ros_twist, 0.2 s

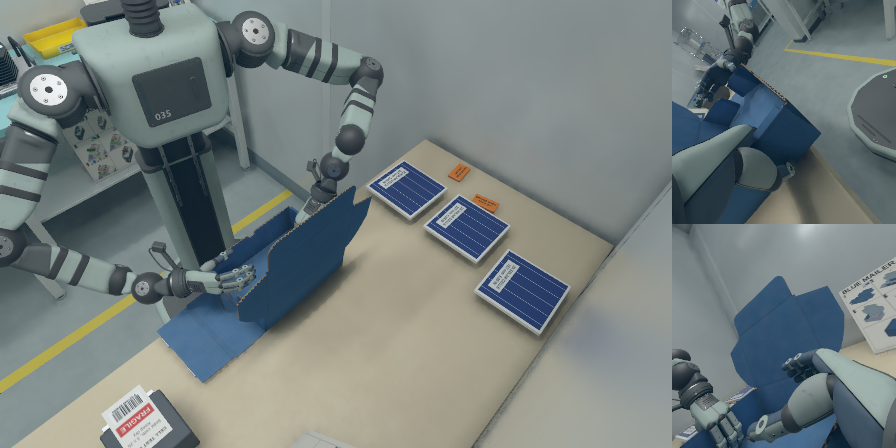R 410 -30 910, -15 99 -6, 95 16 28, 74, tips 13 -4 105, 18 83 105, 3 83 105, -10 83 102. L 361 181 821, -2 10 -99, -22 97 11, 8, tips 14 -42 100, 17 -63 106, 3 -62 104, -11 -69 102. Base. Camera 991 -182 1710, -53 37 -76, 56 83 2

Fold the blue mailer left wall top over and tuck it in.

right_twist: {linear: {x: 0.000, y: 0.000, z: 0.000}, angular: {x: 0.00, y: 0.00, z: 0.00}}
right_gripper: {position: 0.074}
right_thumb: {thumb_x: 0.000, thumb_y: 0.000, thumb_z: 0.000}
right_index: {index_x: 0.000, index_y: 0.000, index_z: 0.000}
right_middle: {middle_x: 0.000, middle_y: 0.000, middle_z: 0.000}
right_ring: {ring_x: 0.000, ring_y: 0.000, ring_z: 0.000}
left_twist: {linear: {x: 0.000, y: 0.000, z: 0.000}, angular: {x: 0.00, y: 0.00, z: 0.00}}
left_gripper: {position: 0.000}
left_thumb: {thumb_x: -0.001, thumb_y: -0.009, thumb_z: 0.000}
left_index: {index_x: 0.003, index_y: 0.014, index_z: -0.007}
left_middle: {middle_x: -0.001, middle_y: 0.012, middle_z: -0.003}
left_ring: {ring_x: 0.000, ring_y: 0.019, ring_z: 0.000}
cmd_vel: {linear: {x: 0.000, y: 0.000}, angular: {z: 0.00}}
